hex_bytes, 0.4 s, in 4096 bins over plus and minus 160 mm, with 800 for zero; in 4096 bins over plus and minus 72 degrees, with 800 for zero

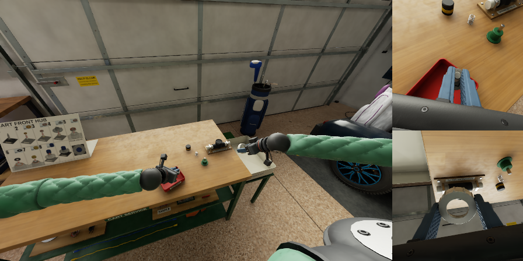R 268 543 521, -40 73 56, -83 -3 -56, 55. L -113 623 433, 34 66 66, 89 0 -46, 11. Head -14 38. Camera 698, 0 62 78, 100 0 0

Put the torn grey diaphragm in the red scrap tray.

8047FE7FD80080080098C6EB7706FD81B8007E7EE6800800
